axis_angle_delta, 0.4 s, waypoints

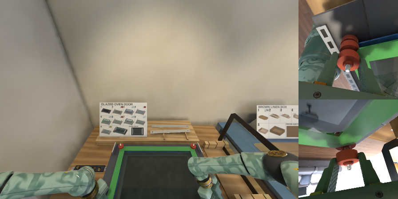R 266 -332 119, -53 -49 -69, 68 -73 -1, 36. L 265 217 116, -16 -25 -96, 85 -52 0, 36. Base. Head 0 30. Camera 115 0 789, 87 0 -50, 0 -100 0

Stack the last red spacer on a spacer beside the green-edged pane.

right position: 0.1 0.1 -0.8; rotation: -0.02 -1.00 -0.07 0.5; gripper: 5.0
left position: 0.1 0.0 -0.7; rotation: 0.58 -0.56 -0.59 0.1; gripper: 5.0
base: 0.0 0.0 0.0
